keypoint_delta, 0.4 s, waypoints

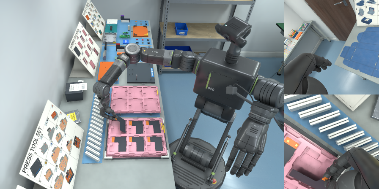R -125 1008 896, 71 71 2, -71 71 1, 0, tips 15 41 124, 24 51 126, 6 52 125, -10 43 56, -22 42 51. L 316 608 394, 0 100 0, 53 0 85, 96, tips 15 12 123, 21 -106 124, 4 -106 125, -13 -107 122, -28 -104 102. Base. Camera 1095, 3 67 74, 100 -4 0

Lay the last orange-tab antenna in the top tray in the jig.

R500506500501500500501500500t501512495i499494497m500495497r500500500l500500500 L501500501499499500499499500 B500500501
